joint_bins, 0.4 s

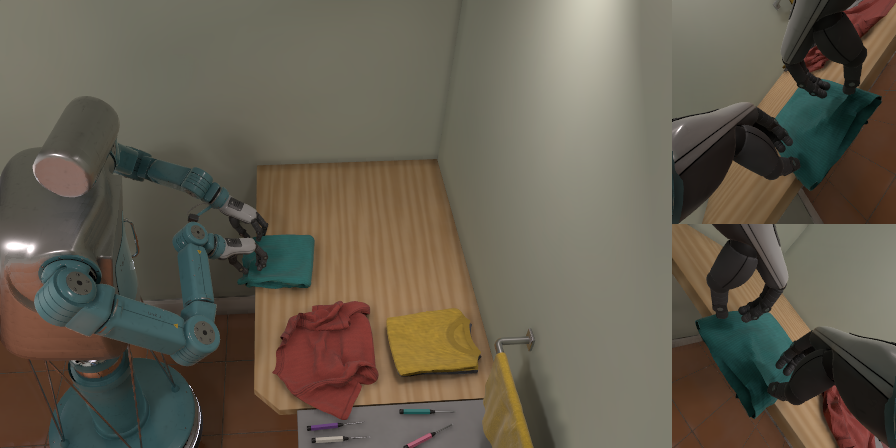R joints 58 4 -83 107 -1 -95 72, 448 79 820, 24 -1 -97, 95 23 23, 23, tips 15 28 124, 21 66 125, 4 66 125. L joints 15 44 -26 133 18 -65 27, 458 197 819, 24 -2 -97, -91 36 -23, 20, tips 15 -29 124, 21 -64 125, 4 -64 126. Torso joints 245. Base. Camera 482 -1171 2220, 11 70 -71, 99 -14 2

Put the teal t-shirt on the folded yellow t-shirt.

129 127 112 135 106 120 137 98 128 124 128 128 132 128 128 132 128 107 130 134 138 103 146 133 87 128 132 128 128 125 128 128 125 128 128 128 128 128
